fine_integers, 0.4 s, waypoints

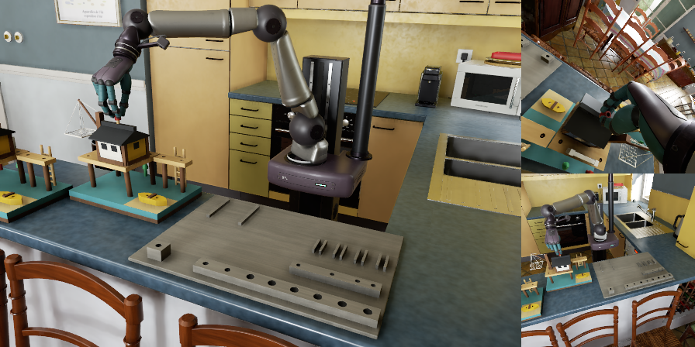R 514 -358 245, 0 0 -100, 100 -2 0, 6, tips 16 35 124, 23 54 125, 7 58 125, -10 42 56, -22 41 51. Base. Camera 1315 393 496, -85 -37 -36, -41 91 3
51379,-35767,24480,22436,21958,7,612,1597,3455,12420,2297,5377,12463,651,5757,12539,-1011,4242,5619,-2159,4142,5137,0,0,0

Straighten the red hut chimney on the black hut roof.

51296,-35585,24880,22456,22009,38,1740,1597,2865,12428,2307,6197,12523,650,6431,12555,-1005,4146,5783,-2116,4138,5134,-19,1,-1
